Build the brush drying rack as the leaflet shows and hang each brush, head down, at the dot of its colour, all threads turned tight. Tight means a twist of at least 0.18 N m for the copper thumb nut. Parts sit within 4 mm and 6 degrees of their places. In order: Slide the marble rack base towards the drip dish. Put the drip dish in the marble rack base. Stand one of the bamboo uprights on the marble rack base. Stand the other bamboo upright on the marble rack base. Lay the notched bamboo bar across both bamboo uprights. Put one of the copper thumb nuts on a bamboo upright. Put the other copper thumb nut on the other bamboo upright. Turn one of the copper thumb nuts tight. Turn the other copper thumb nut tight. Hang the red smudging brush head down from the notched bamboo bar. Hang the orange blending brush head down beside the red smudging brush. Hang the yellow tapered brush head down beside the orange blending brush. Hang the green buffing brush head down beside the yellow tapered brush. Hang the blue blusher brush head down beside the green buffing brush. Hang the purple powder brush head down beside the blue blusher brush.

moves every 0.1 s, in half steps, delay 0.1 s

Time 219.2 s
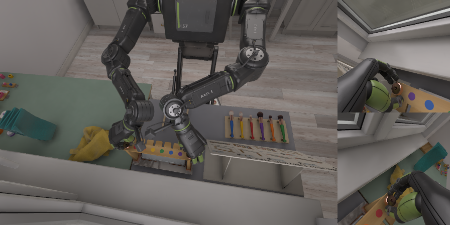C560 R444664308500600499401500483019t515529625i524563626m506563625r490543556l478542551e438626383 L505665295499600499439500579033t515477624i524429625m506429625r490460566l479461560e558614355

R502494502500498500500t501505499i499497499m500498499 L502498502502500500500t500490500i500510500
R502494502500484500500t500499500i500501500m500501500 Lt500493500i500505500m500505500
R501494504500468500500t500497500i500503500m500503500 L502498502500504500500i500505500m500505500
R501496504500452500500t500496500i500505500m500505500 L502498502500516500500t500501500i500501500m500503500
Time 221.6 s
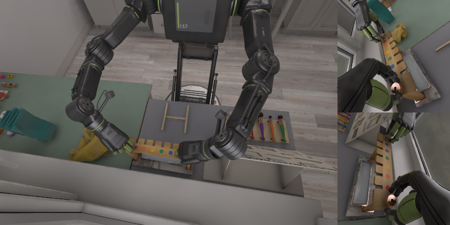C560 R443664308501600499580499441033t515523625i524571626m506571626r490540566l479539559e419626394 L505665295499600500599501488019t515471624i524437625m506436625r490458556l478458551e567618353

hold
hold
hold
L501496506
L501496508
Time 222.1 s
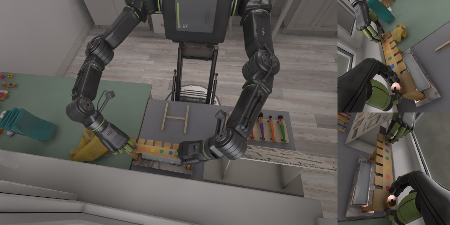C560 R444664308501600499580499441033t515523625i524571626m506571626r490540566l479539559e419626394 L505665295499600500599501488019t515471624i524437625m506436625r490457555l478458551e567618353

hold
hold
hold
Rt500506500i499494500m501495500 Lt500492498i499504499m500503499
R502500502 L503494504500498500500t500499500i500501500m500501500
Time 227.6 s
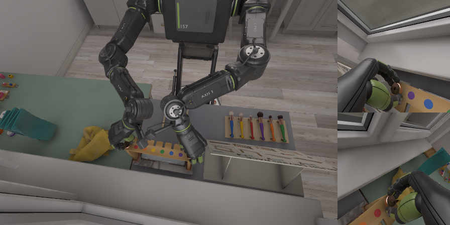C560 R444664308500600500406500467024t513526625i524564625m507566626r490543556l478542551e431625386 L505665295499600499440500580022t515474625i524437626m506436626r490460566l479461560e558612355

R501498504500426500500t502495500m500505500r500498506l500499503 L501496504500514500500t501493499i499503499m500502499
R503500504500418500500t502498500i499504500r500499504l501498506 L500498502500532500500t502482495i498506497m500506497r500500498l500500498
R503498504500416498500r500499503 L502498502500554500500t503472490i498511495m500511494r500500497
R503498504500414498500t501501500i500499500r500500502l500500503e450496542 L504498501500570500500t502470489i498514495m499513494l501500497
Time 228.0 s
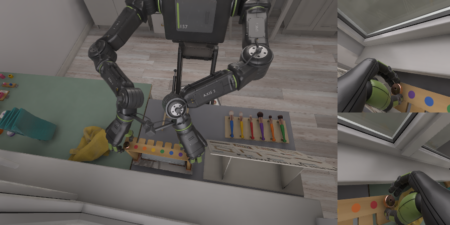C560 R443664308500600500438500422035t514522624i524571626m507571626r490541561l479540556e418627395 L505665295500600499454501589019t516472625i524438625m506437625r490460565l479461559e565612353

R502496502498414500500l500500502 L504498501500574500500i497515495m499514494r500500497l501499497
R502496502498414500500r500500502l500500502 L505498503500572500500r500500497
R500498502500414498500r500500502 L505498503502572502500i497515494l500500498
R500498502500414498500m499499500r500500502 L502498502502570502500m500513494r500500497l500500498e547502501
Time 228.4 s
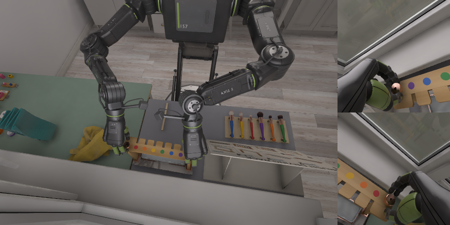C560 R443664308499600500498500400033t515523624i524570626m507571626r490541563l478539559e411626402 L505665295500600499507501600018t517471624i523438626m505438625r491460561l479460556e579613353

R502498500500414500500r500500502 L502498500500564502500
R500500500498414500500 L502498502500556500500t500472489i498515495r500500497l500499498
R500500502498414500500r500499501 L504498501500534500500
R501498504500420500500
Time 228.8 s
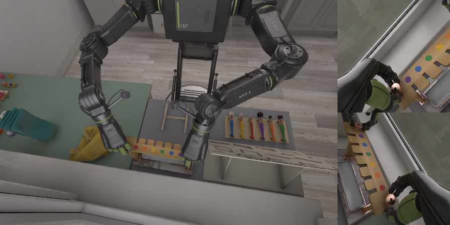C560 R443664308500600500552500415033t515523624i524570626m506571626r490541565l478539559e412626400 L505665295500600499546501589017t517471624i524439625m505439625r491460559l479460554e585613353

R505496503500448500500 L502496502500502502500t499472489r499499499l500499498
hold
hold
Lr500499499l500499499
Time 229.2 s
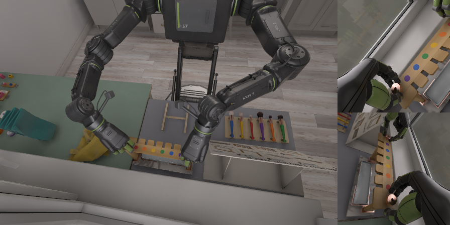C560 R443664308501600500581499441033t515523624i524570626m506570626r490540566l479539559e419625394 L505665295499600499551501586017t517471624i525439626m505438625r490459557l478459552e586613353

hold
L502498502
L502498502500510500500t498472489r500498499
L502498502500528500500
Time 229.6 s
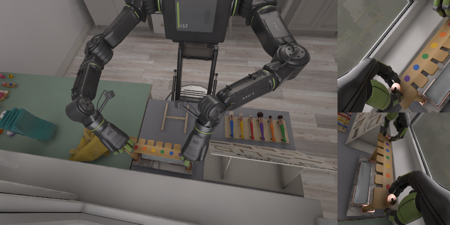C560 R443664308501600500580499441033t515523624i524570626m506570626r490540566l479539559e419625394 L505665295499600499553501585017t516471624i525439626m505438625r490458556l478458551e586613353

L502498502500542500500
L502498502500546500500
L502498502500546500500
L503498504500546500500
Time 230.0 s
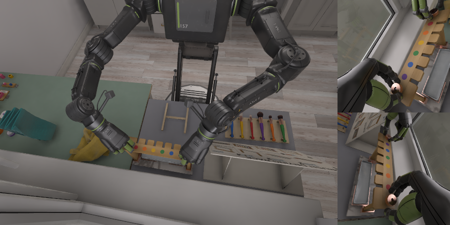C560 R443664308500600500580500441033t515523624i524570626m506570626r490540566l479539559e419625394 L505665295499600500577501564017t516471624i525439626m505438625r490457556l478458551e587616354

L503498504500548500500
L503496504498548500500
L501496504498536500500t496473490i496516494
L500496502500518500500
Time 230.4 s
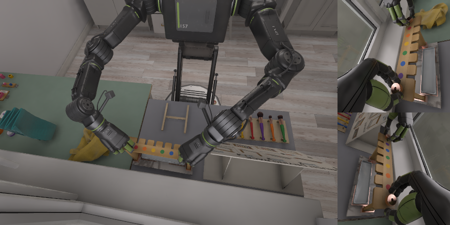C560 R443664308500600500580500441033t515523624i524570626m506570626r490540566l479539559e419625394 L505665295499600499593501537017t518470624i525439626m505439625r490457556l478458551e584619354

L500496502500506500500
hold
Lt493473490
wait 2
L503496504
Lt492473489
hold
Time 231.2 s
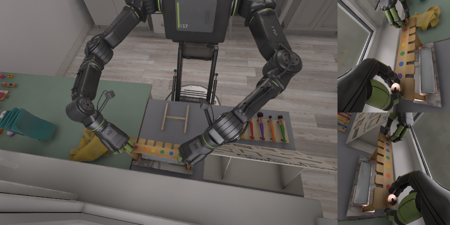C560 R443664308500600500580500441033t515523624i524570626m506570626r490540566l479539559e419625394 L505665295499600500594501535017t518470624i524439626m504439625r490457556l478458551e584619353

hold
L502494502500522500500
L502494502500540500500t491474489
L501496504500532500500
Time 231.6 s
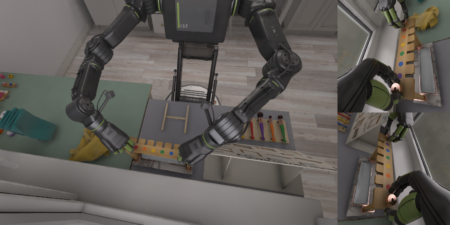C560 R443664308500600500580500441033t515523624i524570626m506570626r490540566l479539559e419625394 L505665295499600500597501526017t517470624i524438626m504438625r490457556l478458551e580620353

hold
hold
Lt493473489i498512495m501514494
Rm501500499 L504496499500502500500
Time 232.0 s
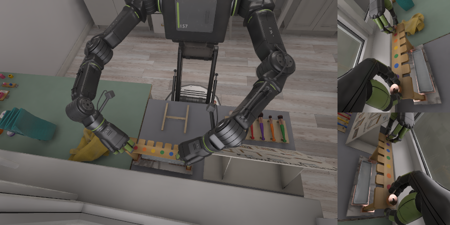C560 R443664308501600500580500441033t515523624i524570626m506571626r490540566l479539559e419625394 L505665295499600500599501516017t515471624i523441625m505437625r490457556l478458551e579620353

L504496499500516500500
L504496499498532500500
L504496499498538500500
L504496499500536498500
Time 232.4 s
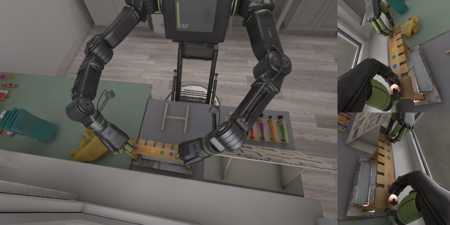C560 R443664308501600500580500441034t515523624i524570626m507572625r490540566l479539559e419625394 L505665295499600500600501505017t515471624i523442625m506437626r490457556l478458551e575620353

L504496501500524498500
Rm499498500 Li499506498m499516493
L503494506t499475490i501498501m499518491
Lt500475491i501496502m499519491
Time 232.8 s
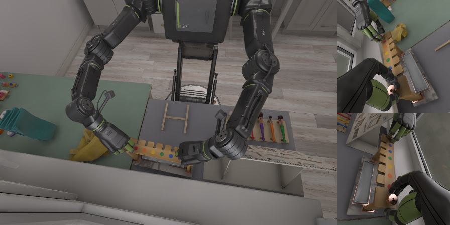C560 R443664308501600500581500441033t515523624i524570626m506571625r490540566l479539559e419625394 L505665294500600500599500488010t510469623i522451621m506435626r490457556l478458551e567618353

hold
Lt500478492i499504498m499518492
Rm501500500
hold
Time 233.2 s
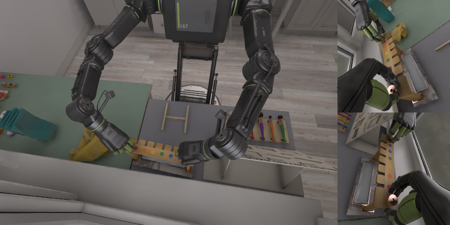C560 R444664308500600500580500441033t515523624i524570626m506571625r490540566l479539559e418625394 L505665295500600499599500488011t511468623i522450622m506435626r490457556l478458551e567618353

L501494508t501477491i500501500m499519491
hold
L503496508
Rm499500500
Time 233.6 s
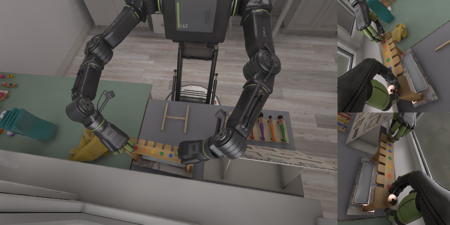C560 R443664308500600500580500441033t515523624i524570626m507571625r490540566l479539559e418625394 L505665295500600499599500488010t511468623i522452621m507435626r490457556l478458551e568618353

hold
Lt502477491i500499500
Rt500499500i499502500m500502500 L503494504t501488496m499510496
R500492502 L503488504t499500500i500501500m500501500
R500486502 L501480506t499503500i500498500m500498500
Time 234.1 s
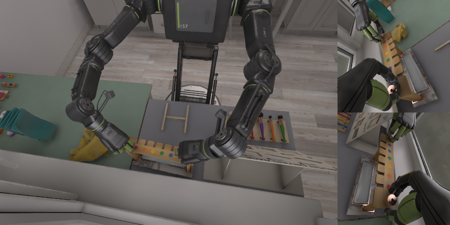C560 R443664308500600500580500441033t515523624i524571626m506571625r490540566l479539559e418625394 L505665295500600499599500488010t512468623i522451621m507435626r490457556l478458551e568618353

R503480504 L501472506t499504500i500496501m500497500
R505478503 L505474505t501510500i501485502m500490499r500501502l500501501
R502476502 L505480503t502509500i501482503m500494499r500503503l501503503
R502480502 L505488503t503507501i501484503r500502506l500501504
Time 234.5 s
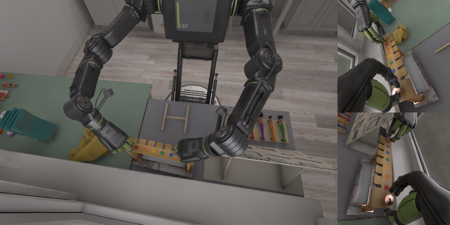C560 R443661308500600500581500441036t515522625i523572626m506573625r490540566l479539559e418624394 L505660295500600499599500488019t511472623i522446622m506430626r490457556l478458551e568616353

R502484502 L503494504t502503501i501490502r500501504l500501503
Lt502501501i501495501l500501506
R503494504 Lr500500502
Lm500501500
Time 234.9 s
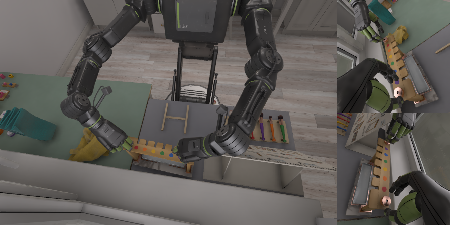C560 R443658308500600500581500441036t515522625i523572626m506573625r490540566l479539559e418622394 L505659295500600499599500488036t514479624i524429625m507427625r490459561l478461557e568615353

Li500499500r500500502
Lr500500502l501500501
R502498502 Lr500500502
Lr500500502
L505500503r500500502
hold
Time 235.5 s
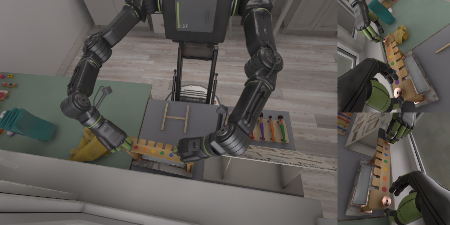C560 R443658308500600500580500441036t515522625i523572626m506573625r490540566l479539559e418622394 L505659295500600499599500488036t515479625i524428625m506428625r490460565l479461560e568615353

hold
L503498504
hold
L503498504
R504500501 L502500500
R506506501 L501502494
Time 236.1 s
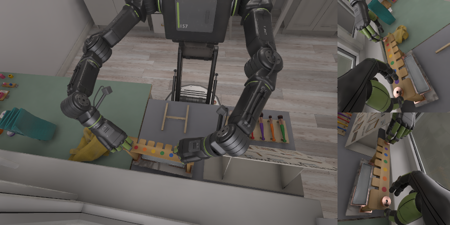C560 R443658308500600500581500441036t515522625i523572626m506573625r490540566l479539559e418622394 L506659295500600499599500488036t515479625i524428625m506428625r490460566l479461560e568616353

R506512501498500500500 L498508490500500502500
R504516501 L499514492
R502516502 L500518498
R502516502 L502518502e453496511
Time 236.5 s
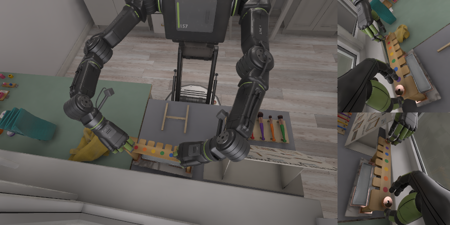C560 R444661308500600499581499441036t515522625i523572626m506573625r490540566l479539559e419624394 L505662292499600500599501488036t515479625i524428625m506428625r490460566l479461560e557614355

R505512503 L505514505e471500508
R505508503 L505508507
R502502502 L505502507
hold
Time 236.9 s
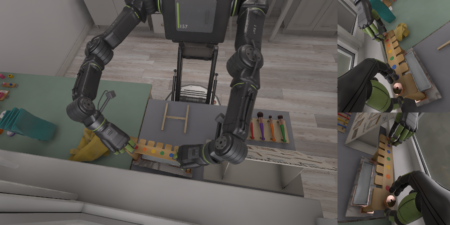C560 R444664308501600499580499441036t515522625i523572626m506573625r490540566l479539559e419626394 L505665292499600500599501487036t515479625i524428625m506428625r490460566l479461560e553614356

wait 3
R503496504
hold
R503496504
hold
hold
R502498502500500502500t500506500i500494500m500495500 Lt500498500
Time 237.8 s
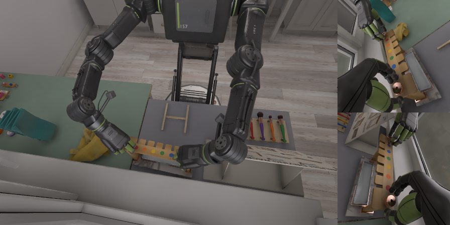C560 R444664308500600499580499441036t515522625i523572626m506573625r490540566l479539559e419626394 L505666292499600500599501488036t515479625i524428625m506428625r490460566l479461560e553614356

R502500502 L505494507t500494499i500502500m500503499r500500499l500500499
R504498501i500494500m500495500 L505494503500492500500t500499500i500499500m500501500r499500500l500499500e541512492
Rt500505500i500494500m500495500 L505496507500484500500i500501500
Rt500504500i500494500m500495500 L506502511500480500500
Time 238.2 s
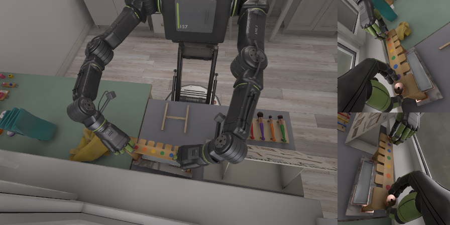C560 R444665308500600499580500441024t515528625i523566626m506567625r490540566l479539559e419626394 L505665291500600500600500493033t515477624i524428625m506429625r490460566l479461560e562616354

Rt500499500i500499500m500495500 L505498509500470502500
Rt500500499m500495500 L501498508500454502500r501500500l500501500
R503498504500508500500m500497500 L501498506500438500500
R503498504500526500500t501513497i500492498m500496498r500500499e486500512 L501498506500428500500
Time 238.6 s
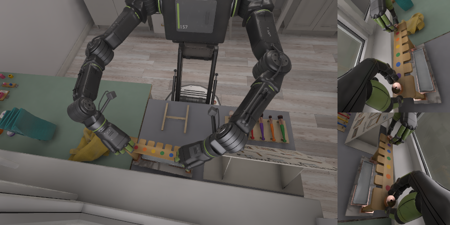C560 R444664307500600499580500440023t515526625i523565626m506562626r490540566l479539559e419626394 L505665292500600499598500520033t515477625i524429625m507429625r490460566l478461560e575618353

R501498504500540500500t502522494i499488497m500494496r500500497l501500497 L501498506500424502500
R500496502500544498500t502517496i499492498m500496497 L499498506500424502500
R502496502500544498500t504519495i498491497m500493497r500500497 L499500506500424502500e506500501
R502496502500546500500t506521494i498489496m499490496r500500497l500500498 L501496504500420502500e486518498
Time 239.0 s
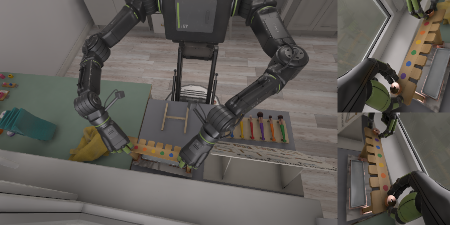C560 R444665308500600500557500418019t511529624i524562626m507564625r490540563l479539557e413626399 L505665293499600499568501573033t515477625i524429625m507429625r491460566l478461560e586615353

R502496502500548500500t508523493i498488496m499488495l500500498 L502498502500414500500
R502496502498534500500t510526491i497486495m499487494r500500497l500501498 L502496502500412500500
Rt511528489i497485494r500500497l501501498 L500496502500410500500
Rl500501498 L502498502500412500500
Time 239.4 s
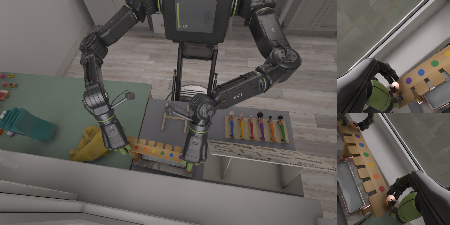C560 R444665308500600499535499406016t509530624i525562625m506561624r491540560l479540554e411626401 L505665293499600500518501598033t515477625i524429625m507429625r491460566l478461560e581616353

Rt513528489r500501498l500501498 L502498502500412500500
Ri496484494 L502498502500410500500e406494510
L503500504502414500500
Rt514527489r499501499l500501499 L503498504502442500500e425492515
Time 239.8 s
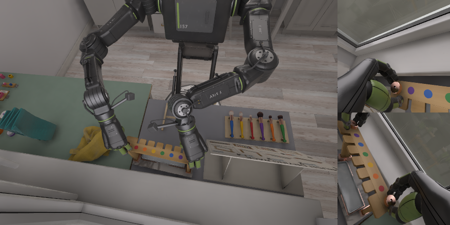C560 R444665307500600499535499406016t510531624i525562625m506561624r491541557l479541552e411626401 L505666293498600499454500589033t515477625i524429625m507429625r491460566l478461560e565615353

L503498504500476498500
hold
Rt514528489i496483494r500501499 L507498503
hold
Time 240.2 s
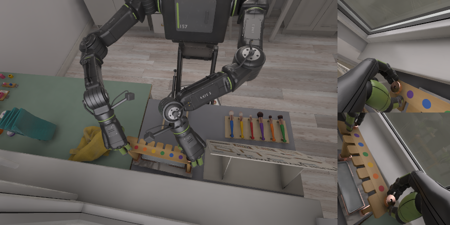C560 R444665308500600499536499407016t510531624i525562625m506561624r490541557l478542551e411626401 L505666293499600499438500579033t515477625i524429625m507429625r491460566l478461560e556614355

R504496501500502500500
R504498501500518500500t516528489r500501499
R507498503500540500500e500494498
R507496503500552500500i495482493
